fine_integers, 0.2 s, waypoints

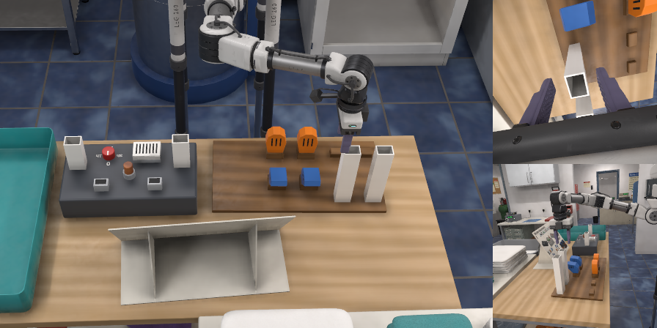R 759 273 251, 0 0 -100, -100 4 0, 54. Base. Camera 1937 -79 1541, -65 6 -76, 6 100 3
75893,27305,25070,21791,-22571,14,5418,0,0,0

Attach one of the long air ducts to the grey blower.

76259,29417,24570,21834,-22608,53,5418,-4,-3,1
